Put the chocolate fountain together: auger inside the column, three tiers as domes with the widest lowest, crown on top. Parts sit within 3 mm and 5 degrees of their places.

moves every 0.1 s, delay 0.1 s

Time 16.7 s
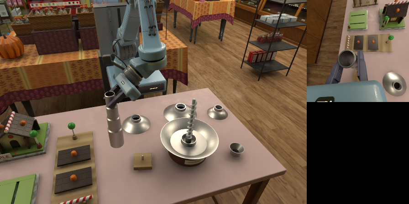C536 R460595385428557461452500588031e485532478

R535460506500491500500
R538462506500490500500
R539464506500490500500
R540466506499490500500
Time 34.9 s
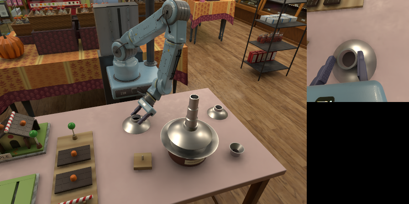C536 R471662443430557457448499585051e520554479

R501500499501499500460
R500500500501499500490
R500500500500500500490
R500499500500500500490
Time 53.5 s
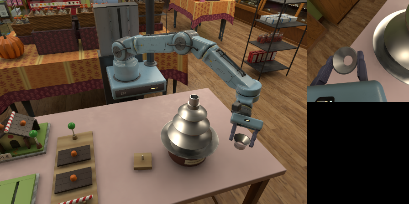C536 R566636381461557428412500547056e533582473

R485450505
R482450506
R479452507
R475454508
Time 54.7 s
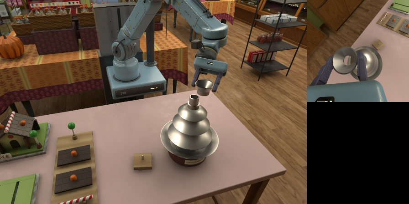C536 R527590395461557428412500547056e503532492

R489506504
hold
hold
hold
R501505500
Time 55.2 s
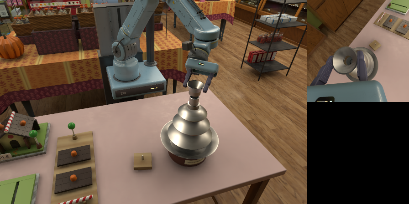C536 R523592397461557428412499547056e500529494

R502509499
R502510499
R500507500
R499506501
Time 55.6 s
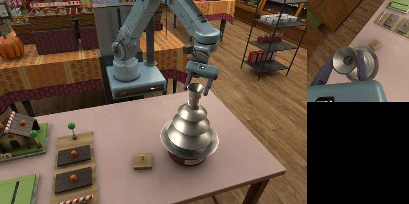C536 R524595397461557428412499547056e501530493

R500507500
R501508500
R500506500
R500504500
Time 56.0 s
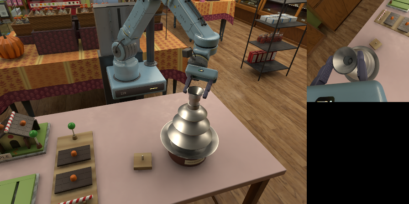C536 R524598397461557428412499548056e502531492

hold
hold
R500501500500500500516
hold
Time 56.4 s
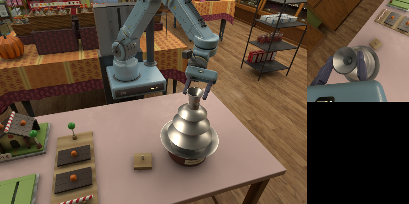C536 R524599397461557428412500547056e502531492

hold
hold
R499497502
R497493505
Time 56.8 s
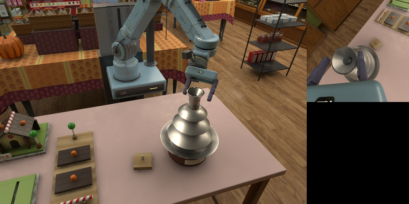C536 R524599397461557428412500547072e502531492

R498486509
R503478511
R508472516
R511470521
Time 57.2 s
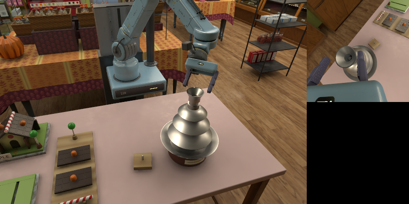C536 R524592401461557428412500547072e500528496

R513472525
R515476528
R514482526
R510488519
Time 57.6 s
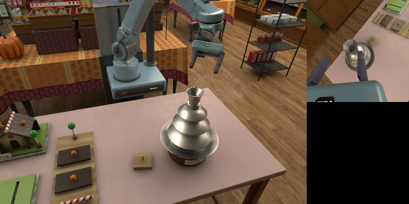C536 R530580412461557428412500547072e497524503

R506493511
hold
hold
hold
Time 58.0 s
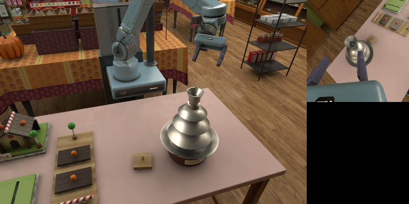C536 R532578416461557428412500547072e497523507

hold
R500500500
hold
hold
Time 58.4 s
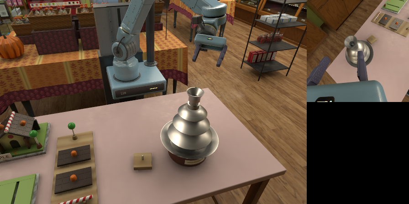C536 R532578416461557428412500547072e497523507

hold
hold
hold
hold
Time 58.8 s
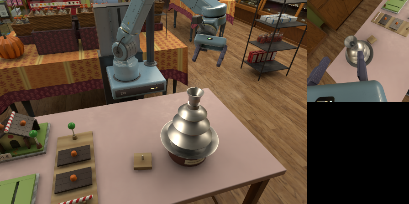C536 R532578416461557428412500547072e497523507

done
